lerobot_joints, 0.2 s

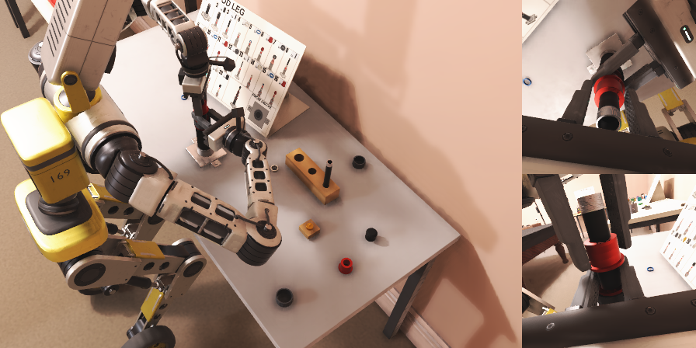R joints 53 51 -78 112 -19 40 -101, 333 3 161, -18 98 0, 98 18 0, 25. L joints 98 16 -83 110 -80 96 -129, 334 -1 193, 1 0 -100, -69 -72 0, 43. Torso joints 270. Base. Camera -117 -929 1186, 35 51 -78, 82 -57 0
{"right_j1.pos": 53.2, "right_j2.pos": 50.9, "right_j3.pos": -77.8, "right_j4.pos": 112.3, "right_j5.pos": -19.0, "right_j6.pos": 40.3, "right_j7.pos": -100.8, "right_grip.pos": 23, "left_j1.pos": 98.2, "left_j2.pos": 16.1, "left_j3.pos": -82.8, "left_j4.pos": 110.0, "left_j5.pos": -79.7, "left_j6.pos": 96.1, "left_j7.pos": -128.9, "left_grip.pos": 39, "t1.pos": 269.5, "forward.pos": 0.0, "left.pos": 0.0, "turn_left.pos": 0.0}

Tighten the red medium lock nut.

{"right_j1.pos": 53.2, "right_j2.pos": 50.8, "right_j3.pos": -77.8, "right_j4.pos": 112.2, "right_j5.pos": -19.0, "right_j6.pos": 40.2, "right_j7.pos": -100.9, "right_grip.pos": 0, "left_j1.pos": 100.4, "left_j2.pos": 16.1, "left_j3.pos": -85.1, "left_j4.pos": 109.5, "left_j5.pos": -77.8, "left_j6.pos": 94.3, "left_j7.pos": -104.1, "left_grip.pos": 39, "t1.pos": 269.6, "forward.pos": 0.0, "left.pos": 0.0, "turn_left.pos": 0.0}
